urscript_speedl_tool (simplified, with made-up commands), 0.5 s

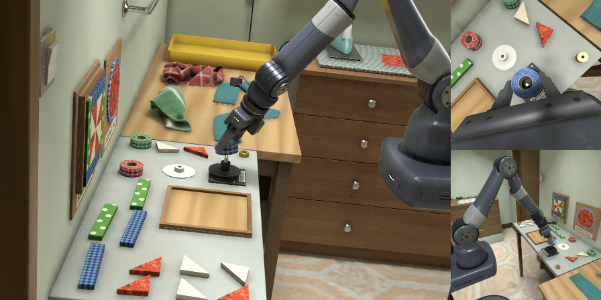R 74 647 1671, -40 88 24, 51 0 86, 56. Base. Camera 736, 4 37 93, 99 -11 0

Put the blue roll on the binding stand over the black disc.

speedl(in_tool([-0.017, 0.000, 0.031, 0.00, 0.00, 0.00]), a=5)
rq_move(148)
set_base([0.000, 0.000, 0.000])
